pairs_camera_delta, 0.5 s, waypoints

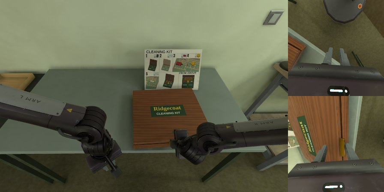R 151 207 655, -4 13 99, 5 99 -13, 53. L -139 278 548, 0 70 72, -80 43 -42, 20. Base. Head 0 46. Camera 689, 0 -70 -72

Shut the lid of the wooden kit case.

R: position x=+0 y=+9 z=+9 rotation rx=+0.7 ry=+0.3 rz=+0.0 grip=-1 | L: position x=+0 y=+0 z=+0 | base forward=+0 left=+0 turn_left=+0.0 | head pan=-0.1 tilt=+0.0
